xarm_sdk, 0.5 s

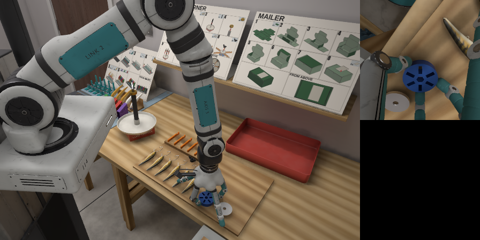R 469 125 845, 0 0 -100, 75 66 0, 54, tips 0 -34 147, 110 -36 131, 21 29 147, -21 28 147, -113 -37 129. Base. Camera 420 -452 1561, -6 83 -56, 100 7 -1
arm.set_servo_cartesian([468.7, 125.0, 845.5, 179.9, -0.1, 131.3])
arm.set_gripper_position(291)
arm.move_thumb(0.0, -34.2, 147.1)
arm.move_index(110.5, -35.7, 131.4)
arm.move_middle(21.1, 28.8, 147.0)
arm.move_ring(-20.7, 28.5, 147.1)
arm.move_little(-112.8, -36.8, 129.2)
base.move(0.0, 0.0, 0.0)

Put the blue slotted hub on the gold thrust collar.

arm.set_servo_cartesian([469.2, 124.6, 855.4, 179.9, -0.1, 131.3])
arm.set_gripper_position(196)
arm.move_thumb(0.0, -17.2, 139.2)
arm.move_index(101.8, -33.7, 138.6)
arm.move_middle(11.5, 16.0, 141.4)
arm.move_ring(-11.4, 15.6, 141.5)
arm.move_little(-104.1, -33.9, 136.8)
base.move(0.2, 0.1, 0.0)
